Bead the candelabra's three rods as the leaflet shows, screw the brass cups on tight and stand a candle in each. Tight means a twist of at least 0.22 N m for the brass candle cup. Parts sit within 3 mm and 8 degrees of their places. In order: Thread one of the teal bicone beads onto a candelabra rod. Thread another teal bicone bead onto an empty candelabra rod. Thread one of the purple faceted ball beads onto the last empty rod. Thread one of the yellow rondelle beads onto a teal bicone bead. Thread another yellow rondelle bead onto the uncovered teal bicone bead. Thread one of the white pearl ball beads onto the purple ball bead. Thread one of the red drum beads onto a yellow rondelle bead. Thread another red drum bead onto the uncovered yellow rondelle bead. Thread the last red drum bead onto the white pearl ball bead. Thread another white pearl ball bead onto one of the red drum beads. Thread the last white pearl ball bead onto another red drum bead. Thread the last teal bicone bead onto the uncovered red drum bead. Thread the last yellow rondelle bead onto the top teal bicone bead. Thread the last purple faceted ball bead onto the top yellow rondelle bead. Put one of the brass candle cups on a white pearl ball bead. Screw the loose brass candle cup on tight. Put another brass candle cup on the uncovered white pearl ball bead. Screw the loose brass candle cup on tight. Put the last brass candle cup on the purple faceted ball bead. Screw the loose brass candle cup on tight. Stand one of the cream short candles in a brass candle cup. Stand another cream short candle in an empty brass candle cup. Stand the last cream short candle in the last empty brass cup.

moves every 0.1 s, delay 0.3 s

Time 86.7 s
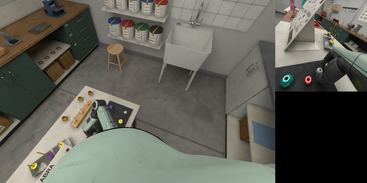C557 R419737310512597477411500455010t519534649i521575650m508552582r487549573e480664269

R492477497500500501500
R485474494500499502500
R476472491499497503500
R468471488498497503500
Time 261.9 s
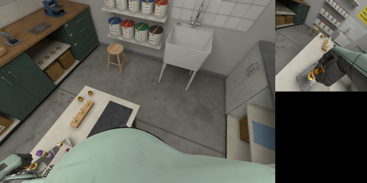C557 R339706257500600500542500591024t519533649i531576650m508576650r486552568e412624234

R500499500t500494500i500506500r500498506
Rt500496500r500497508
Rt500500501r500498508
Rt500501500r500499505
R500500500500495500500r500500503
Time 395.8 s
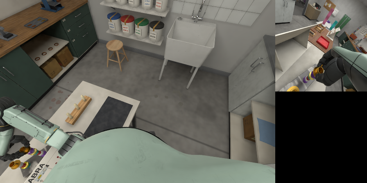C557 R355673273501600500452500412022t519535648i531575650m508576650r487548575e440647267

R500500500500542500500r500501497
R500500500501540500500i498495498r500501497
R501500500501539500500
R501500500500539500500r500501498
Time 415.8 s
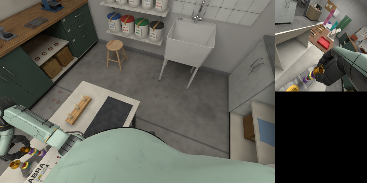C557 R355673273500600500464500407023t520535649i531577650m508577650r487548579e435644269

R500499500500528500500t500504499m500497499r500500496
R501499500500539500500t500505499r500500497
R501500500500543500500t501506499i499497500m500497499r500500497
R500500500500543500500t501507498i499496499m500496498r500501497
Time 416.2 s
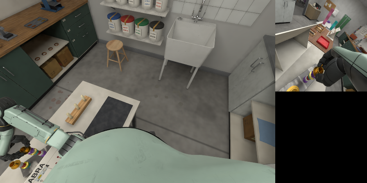C557 R355673273500600500458500409023t520535648i530576650m508576650r487549576e437645269

R500500500500542501500m500495498r500501497
R501500500501541501500t502508498i499495498m500494498r500501497
R501500500501540500500i499495499r500501497
R500500500500538500500
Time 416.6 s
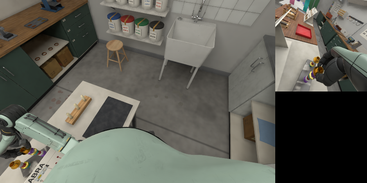C557 R355673273501600500412501452022t519535648i531576650m508576650r487549572e449655262

R500500500500538500500r500502498
R500500500501538500500
R500500500501538500500
R500500500501538499500
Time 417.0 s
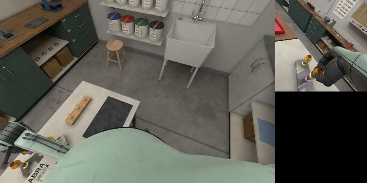C557 R355673273500600499401500512021t520535648i530576650m508576649r487550568e457660253

R500500500501540499500
R500500500500541499500
R500500501500542499500
R500500501501543499500
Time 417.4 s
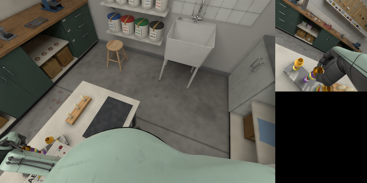C557 R355673273500600499424500566021t520535648i530576650m508575649r487552567e455660247

R501500500501533500500t500505499i500498499m500498499
R501500501500516500500t500501500i500501500m500501500
Rt501500500
Rt501500500i500501500m500501500
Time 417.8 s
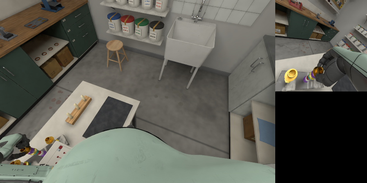C557 R355673273500600500480500598021t520535648i530575650m508575649r487552567e443654242

R500500500t501500500i500501500m500501500
Rt500499500i500502500m500502500
Rt500496500i500505500m500505500r500500501
Rt500495500i500506500m500506500r500498505
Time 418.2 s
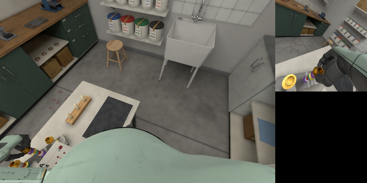C557 R355673273499600500494500600025t520533648i531577650m508576649r487552567e440652241

Rr500499506
Rt500499500m500503500r500499506
Rt500501500r500499506
R500500500500490500500r500498505
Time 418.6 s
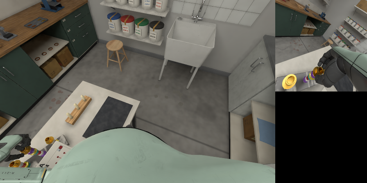C557 R355673273500600500494500600033t520529648i531582650m508581649r487551569e440652241

R500500500500472500500r500498504
R501500501500461500500
R502499501500459500500
R501499501500459501500r500500501
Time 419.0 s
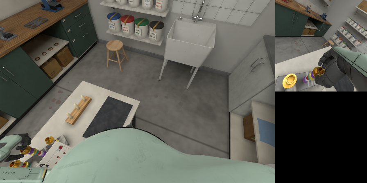C557 R355673273500600500481500598036t520529648i531584650m509584649r487549578e445655242

R500500501500460501500
R500500500500462501500
R500500500499462501500
R500500501499462501500
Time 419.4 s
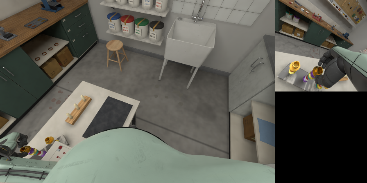C557 R355673273501600500432500574036t520529648i531584650m508584649r487548579e452659245

R500500501499462501500
R500499501499461500500
R499499501499460500500
R499500500499460500500
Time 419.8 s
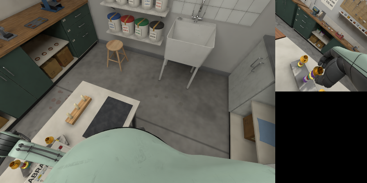C557 R355673273500600501403500523036t520529648i531584650m508584649r487548580e457661251

R500500500499459500500
R500499501499457500500
R500499501499457500500
R500499500499457500500
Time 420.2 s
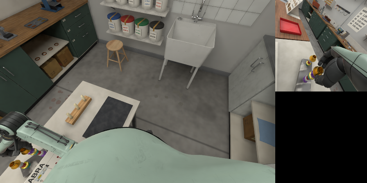C557 R355674273500600501407500463036t520529648i531584650m508584649r487548580e451657259

R500499500499465499500
R500499500500482499500
hold
hold
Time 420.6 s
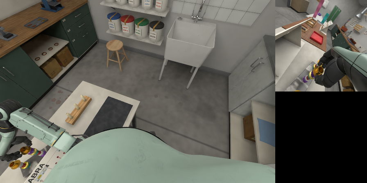C557 R355674273499600500450500414036t520529648i531584650m508584649r487548580e439647268

Rt500502500i500498500m500498500
Rt500504500i500496500m500496500
Rt500504500i500496500m500496500
Rt500504500i500496500m500496500
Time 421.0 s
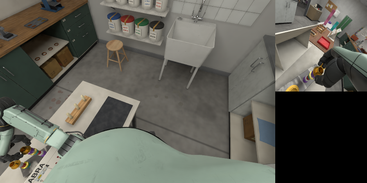C557 R355673273500600500464500407036t520529648i531584650m508584649r487548580e435643269

Rt500503500i500496500m500496500
Rt500503500i500496500m500496500
Rt500499500i500496500m500496500
Rt500503499i500499499m500499499
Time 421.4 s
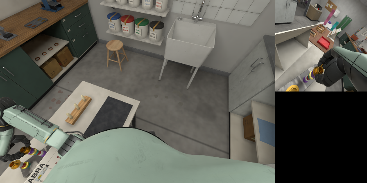C557 R355673273500600500464500407027t520533648i531579650m508579649r487548580e435643269

Rt501514496i499494498m499495497r500501497
Rt502524493i498490497m499491496r500500496
Rt503527491i498488496m499489495
Ri498487496m500488496r500500497
Rr500500497
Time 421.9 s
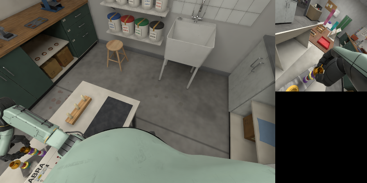C557 R355673273500600500464500407021t520536648i531576649m508576649r487549578e435643269

Rr500500497
Rr500501497
R500499500500506500500r500501497
R500499500500520500500
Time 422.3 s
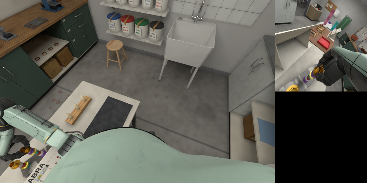C557 R355673273500600500464500407020t520537648i531575649m508576649r487548574e435643269

R500499500500530500500m499488495r500501497
R501499500500532500500
R500500500500532500500
R500500500500533500500r500502499
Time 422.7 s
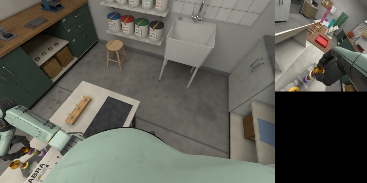C557 R355673273500600500451500413020t520537648i531575649m509576649r487549571e438646268

R500499500500533501500
R500499500501532501500
R500499500501532500500
R500500500500533500500
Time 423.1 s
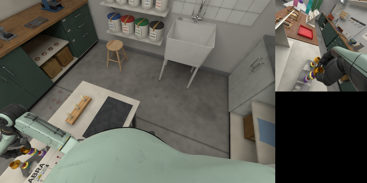C557 R355673273501600499415500447020t518537648i531575649m508576649r487551568e448654262

R500500500500533500500
R500499500500532500500t508526492
R500499501501526500500
R500499501501514500500t511525491m499486494
